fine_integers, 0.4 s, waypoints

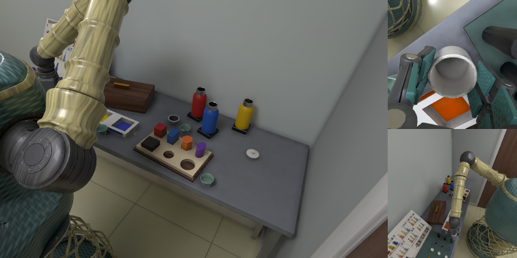R 432 326 64, 2 2 -100, 73 68 2, 55. Base. Camera -137 -627 765, 71 32 -63, 48 -87 10
43164,32576,6355,12514,28734,367,5503,0,0,0

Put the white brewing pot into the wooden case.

44170,17504,11357,12534,28749,364,4410,20,1,3
